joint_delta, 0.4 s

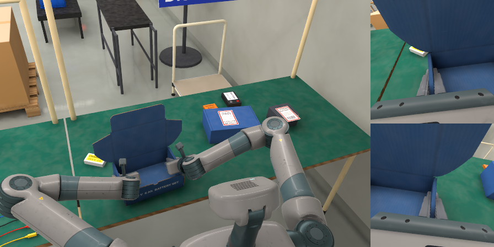R joints 97 16 -105 118 -144 82 -78, 659 35 33, 79 15 -60, 19 -98 0, 10. L joints 109 50 -122 138 33 -82 111, 614 276 29, 77 14 -62, 19 -98 1, 10. Torso joints 514. Base. Camera -318 268 1077, 74 -22 -64, -25 -97 4

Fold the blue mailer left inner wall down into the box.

R517506516498543488481509 L492499491505477484508510 T499 B500500500
